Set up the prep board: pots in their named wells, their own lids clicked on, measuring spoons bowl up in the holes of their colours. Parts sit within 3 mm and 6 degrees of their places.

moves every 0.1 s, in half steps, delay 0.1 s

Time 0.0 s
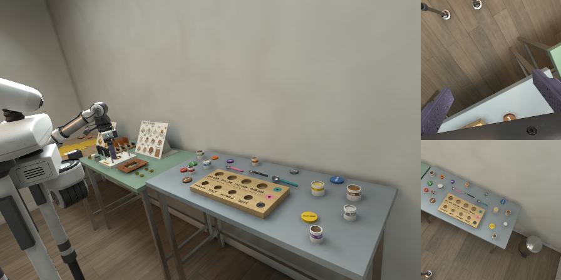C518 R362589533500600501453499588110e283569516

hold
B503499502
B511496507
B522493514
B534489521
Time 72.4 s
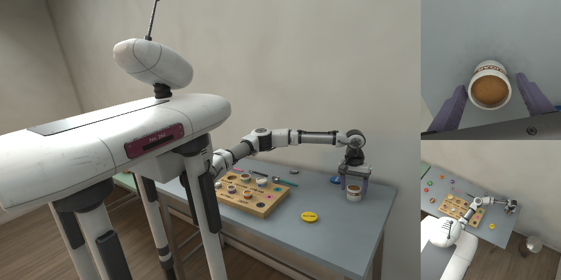C518 R628653478500600500427499568068e542588504

R500504500
hold
hold
hold
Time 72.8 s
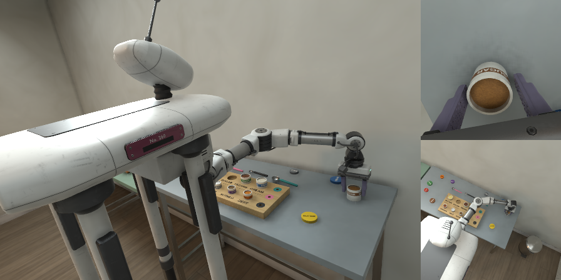C518 R628654478500600500427500568056e542588504

hold
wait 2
R494478504
R483458511
R457440525
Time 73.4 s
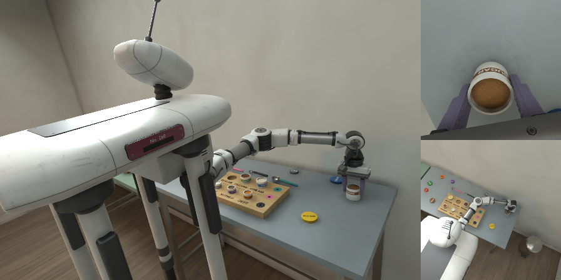C518 R627652478500600500427500568052e542587504

R430442541502500501500
R410452555e419466571
R402466560e408472571
R397476561e402476567
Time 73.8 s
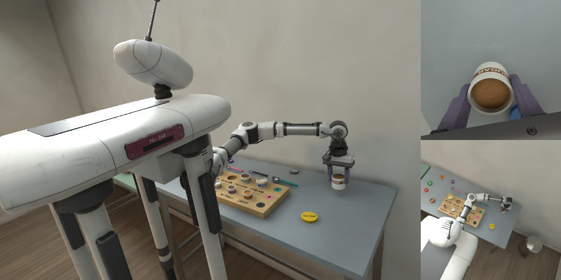C518 R611641488501600501427500568052e525579518

R395482560e400484560
R395486562e396488554
R397486563e392486546
R397486563e393488538
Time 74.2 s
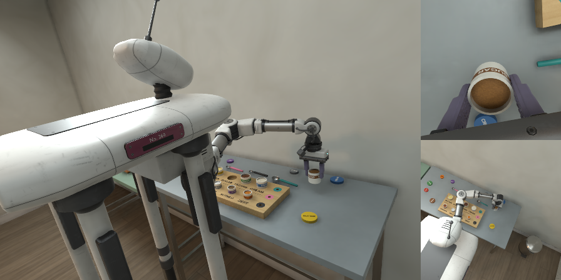C518 R593638498501600501427500568052e510577527

R397486561e391490531
R397486561e387494525
R395486560e388494517
R397484561e381494510
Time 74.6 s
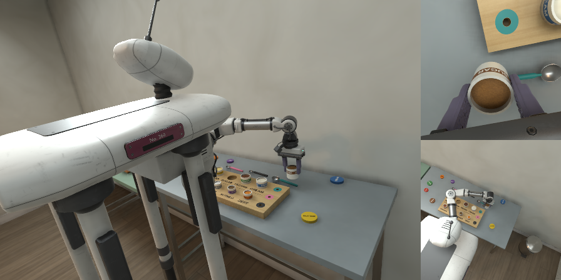C518 R572635510501600500427500568052e487575533

R397484561e387494502
R397486561e387498495
R397486561e390496488
R399486561e392500482
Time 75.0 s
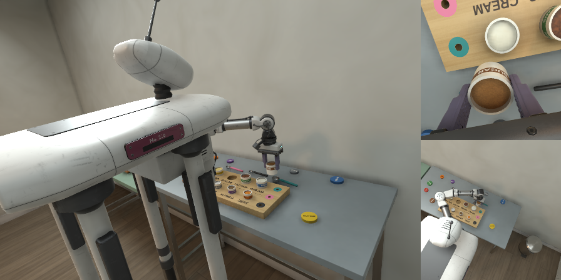C518 R551632522500600500427500568052e464574534

R399484561e394504477
R399484561e402502471
R399486561e403506467
R399492561e409508463
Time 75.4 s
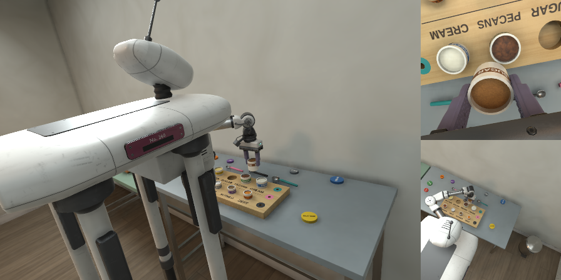C518 R530629534500600500427500568052e443575529

R400504560500500500500e414514461
R408526556e424520462
R418546549e438528467
R445558533
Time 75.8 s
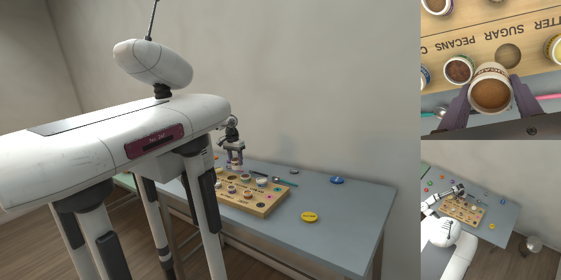C518 R510632545500600500427500568052e425578521

R470556519
R491544507
R497528501
R500512500
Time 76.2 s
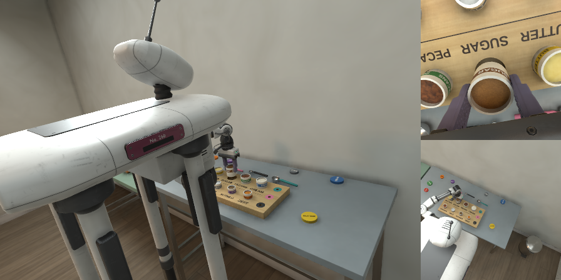C518 R505642549500600500427500568052e420584518

hold
R500500500
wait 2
R500502500
R500506500
R498510499
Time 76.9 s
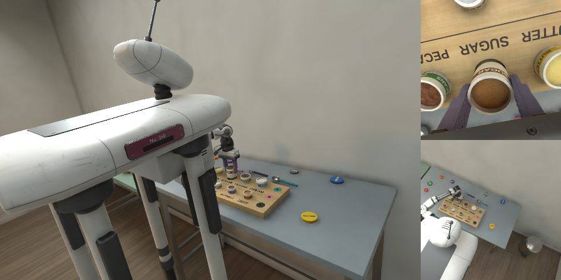C518 R505643549500600500427500568052e420585518

R498512499
R498512499
R500512500
R501510498
